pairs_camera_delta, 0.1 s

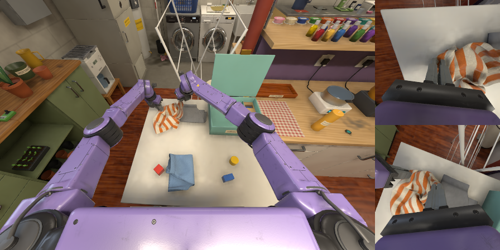R -39 -161 766, -23 17 96, 87 -41 28, 2. L -186 -113 853, 22 43 88, 93 19 -33, 9. Base. Head 0 55. Camera 651, 0 -57 -82

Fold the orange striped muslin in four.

R: position x=+0 y=+0 z=+1 grip=-1 | L: position x=-2 y=+1 z=+2 rotation rx=-1.8 ry=+4.6 rz=-3.3 grip=+2 | base forward=+0 left=+0 turn_left=+0.0 | head pan=+0.1 tilt=+0.0
